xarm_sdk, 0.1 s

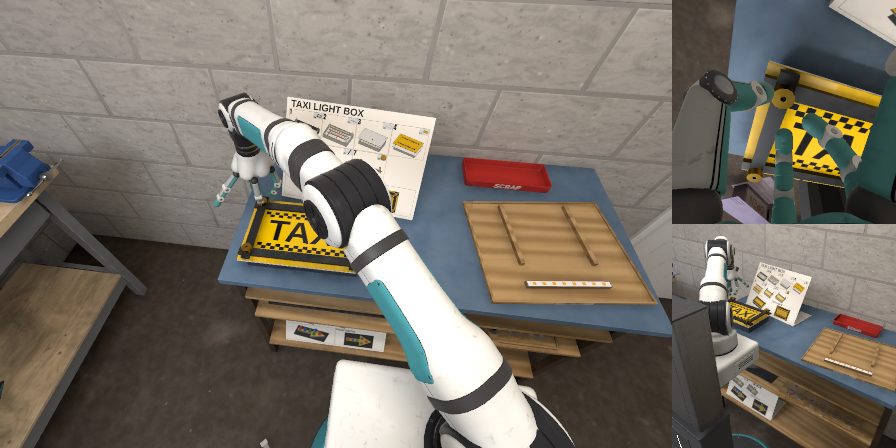R 601 495 120, 0 0 -100, -58 -82 0, 37, tips 0 -28 146, 113 -37 129, 15 21 146, -15 21 146, -113 -37 129. Base. Head 8 53. Camera 16 200 796, 59 8 -80, 14 -99 0
arm.set_servo_cartesian([600.8, 494.7, 119.9, -179.8, 0.0, -35.4])
arm.set_gripper_position(199)
arm.move_thumb(0.0, -27.8, 146.2)
arm.move_index(112.6, -36.5, 129.1)
arm.move_middle(15.1, 20.9, 146.4)
arm.move_ring(-15.2, 20.9, 146.5)
arm.move_little(-112.6, -36.5, 129.1)
base.move(0.0, 0.0, 0.0)
head.move(8.0, 53.1)

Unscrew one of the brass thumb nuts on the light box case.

arm.set_gripper_position(176)
arm.move_thumb(0.0, -25.7, 145.6)
arm.move_index(113.0, -36.5, 129.8)
arm.move_middle(13.2, 18.2, 145.0)
arm.move_ring(-13.4, 19.1, 145.9)
arm.move_little(-112.5, -36.9, 129.8)
base.move(-0.1, 0.1, 0.0)
head.move(7.9, 53.1)
